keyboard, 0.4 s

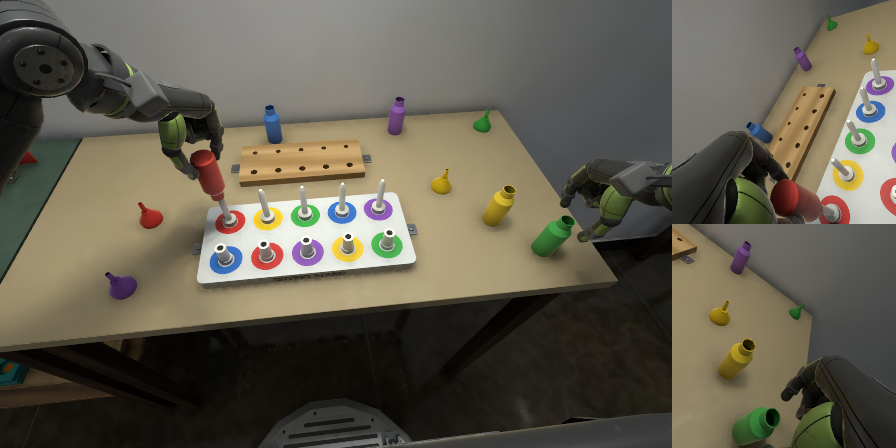R 368 389 307, 0 100 1, 1 -1 100, 31, tips 15 15 125, 15 79 126, 6 44 74, -10 41 66, -21 39 60. L -192 320 358, 0 100 -3, -48 -3 -88, 19, tips 14 -22 124, 15 -67 126, 6 -45 62, -10 -43 56, -22 -42 50. Base. Camera 486, 0 80 60, 100 0 0

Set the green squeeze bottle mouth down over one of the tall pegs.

R> a4 f31 x9 thumb -1 3 0 index -1 -7 0 L> a1 f44 x15
